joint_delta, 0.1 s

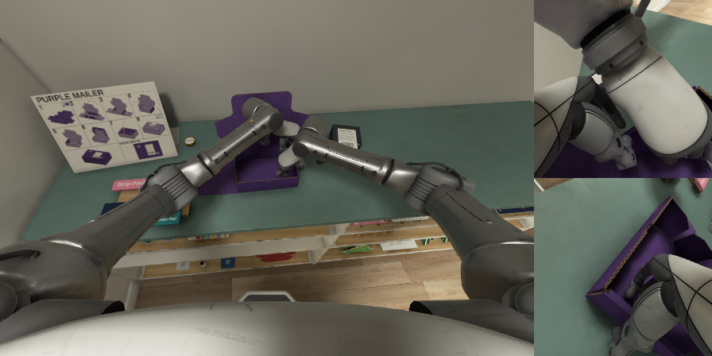R joints 46 33 -60 93 61 -70 -42, 619 -108 31, 20 -31 -93, -14 93 -34, 29, tips 15 19 122, 16 82 123, 7 47 80, -11 43 71. L joints 49 10 -42 75 58 -63 -33, 683 -94 96, 10 -7 -99, -16 98 -9, 4, tips 17 -37 122, 18 -66 124, 7 -47 80, -11 -43 71. Torso joints 866. Base. Head 0 55. Camera 129 -1 703, 57 0 -82, 0 -100 0

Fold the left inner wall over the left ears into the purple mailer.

R490521528530535509493501t500500500i500500500m500500500r500500499 L487532511555507474513506t499505500i499495500m500500500r500500500 B500500500
